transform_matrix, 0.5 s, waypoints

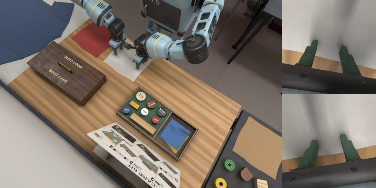R 356 -125 18, 0 0 -100, 100 -1 0, 47. L 361 54 18, 1 1 -100, -100 2 0, 47. Base. Camera 923 373 969, -38 -19 -91, -56 83 6
right matrix: 0.015 1.000 0.002 0.356 1.000 -0.015 0.001 -0.125 0.001 0.002 -1.000 0.018; gripper: 0.047
left matrix: -0.021 -1.000 0.005 0.361 -1.000 0.021 0.008 0.054 -0.008 -0.005 -1.000 0.018; gripper: 0.047
base: 0.000 0.000 0.000

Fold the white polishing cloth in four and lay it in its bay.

right matrix: 0.015 1.000 0.003 0.357 1.000 -0.015 0.001 -0.126 0.001 0.003 -1.000 0.013
left matrix: -0.021 -1.000 0.005 0.360 -1.000 0.021 0.004 0.055 -0.004 -0.005 -1.000 0.013
base: 0.000 0.001 0.000
